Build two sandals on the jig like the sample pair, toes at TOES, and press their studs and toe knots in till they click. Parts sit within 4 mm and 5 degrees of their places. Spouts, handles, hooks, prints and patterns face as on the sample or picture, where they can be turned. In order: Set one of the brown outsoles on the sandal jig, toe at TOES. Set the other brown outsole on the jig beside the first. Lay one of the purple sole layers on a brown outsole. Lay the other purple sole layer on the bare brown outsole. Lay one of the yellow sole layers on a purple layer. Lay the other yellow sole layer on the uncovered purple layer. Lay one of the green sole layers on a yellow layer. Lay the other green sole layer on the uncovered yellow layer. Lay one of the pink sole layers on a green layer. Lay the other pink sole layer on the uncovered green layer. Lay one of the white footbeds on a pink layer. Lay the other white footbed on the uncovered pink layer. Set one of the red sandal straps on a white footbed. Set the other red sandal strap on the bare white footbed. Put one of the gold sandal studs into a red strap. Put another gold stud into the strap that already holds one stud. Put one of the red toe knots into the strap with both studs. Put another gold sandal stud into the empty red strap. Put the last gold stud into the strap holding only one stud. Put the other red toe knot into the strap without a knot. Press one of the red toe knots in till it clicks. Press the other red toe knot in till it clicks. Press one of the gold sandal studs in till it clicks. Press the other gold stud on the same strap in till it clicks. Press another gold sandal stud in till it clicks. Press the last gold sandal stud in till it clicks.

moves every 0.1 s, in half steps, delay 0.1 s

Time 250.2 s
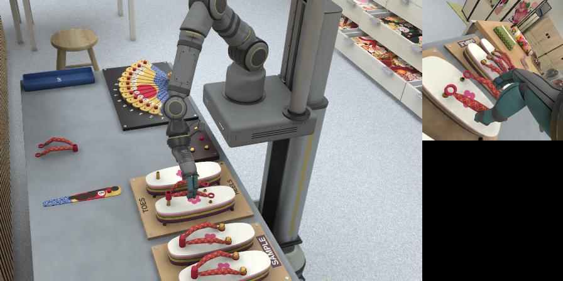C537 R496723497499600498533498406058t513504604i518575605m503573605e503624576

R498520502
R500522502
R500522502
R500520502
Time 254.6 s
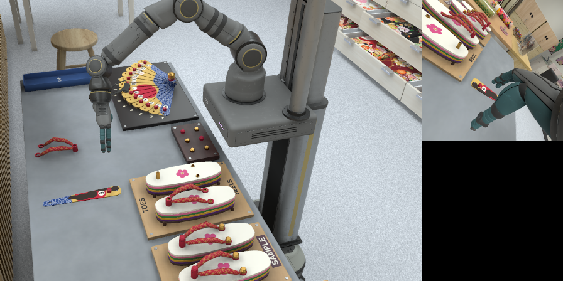C537 R428719544500600498512498401080t513493604i518586605m503586605e484635595

R406508568500508500500
R428512553500508500500
R453512534
R475508518
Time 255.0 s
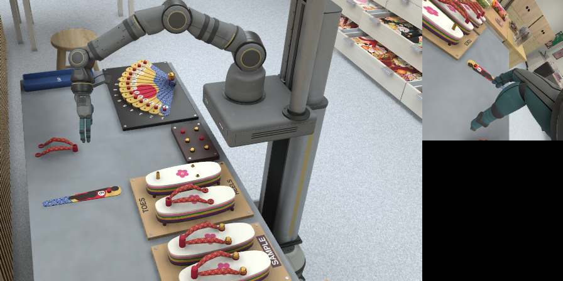C537 R414720555501600498508498400080t513493604i518586605m503586605e479645597

hold
hold
hold
hold
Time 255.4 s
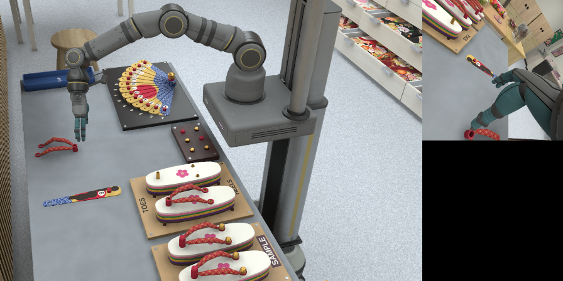C537 R412721556500600498507498400080t513493604i518586605m503586605e478646597

B504497500
B514491500
B527481500
B538474500
B543470500
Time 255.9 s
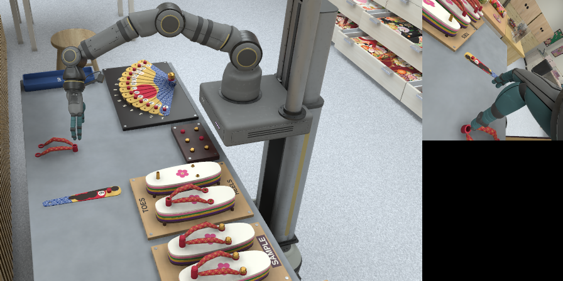C537 R404721558500600499507499400080t513493604i518586605m503586605e467646601

B540472500
B531479500
B517489500
R506496499
